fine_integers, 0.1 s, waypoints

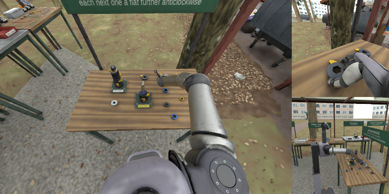R 697 -262 11, 66 22 -72, 31 -95 -1, 37, tips 13 6 104, 13 74 105, 5 36 62, -8 34 56. Base. Head -11 57. Camera 120 -15 627, 54 -10 -84, -19 -98 0
69655,-26157,1132,-27696,-4310,-11186,3652,1309,600,10414,1260,7375,10537,517,3649,6215,-833,3379,5576,0,0,0,-1921,9876

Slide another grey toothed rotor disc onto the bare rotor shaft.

69621,-26212,1237,-27669,-4477,-11179,1935,1331,1708,10415,1308,6389,10531,542,3649,6131,-834,3371,5428,-65,35,-8,-1937,9864
